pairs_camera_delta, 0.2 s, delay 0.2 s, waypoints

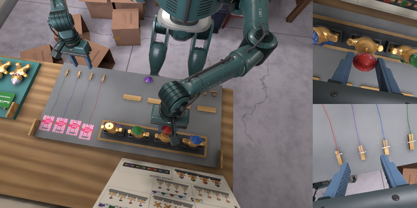R -326 -174 746, -4 51 86, -99 -16 5, 55. L 39 88 593, -2 51 86, -99 -15 7, 41. Base. Camera 746, 1 -35 -94

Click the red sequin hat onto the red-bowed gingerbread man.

R: position x=+78 y=+16 z=+3 grip=+8 | L: position x=-3 y=+18 z=+1 grip=-39 | base forward=+0 left=+1 turn_left=+0.0
